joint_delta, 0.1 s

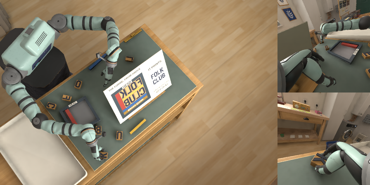R joints 96 44 -50 51 64 -91 125, 814 -289 33, 41 20 -89, 44 -90 -1, 21, tips 13 16 105, 13 63 106, 5 37 63. L joints 101 57 -46 87 133 -89 45, 581 64 154, -30 -30 -91, -71 71 0, 41, tips 13 -2 104, 13 -76 105, 5 -36 62. Torso joints 106. Base. Camera 1037 -435 1814, -14 31 -94, 84 54 6

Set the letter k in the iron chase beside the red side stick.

R501500500500501499500479t502523493i503477492m500500498 L500500500500500500500499t500500500i500500500m500500500 B500500500
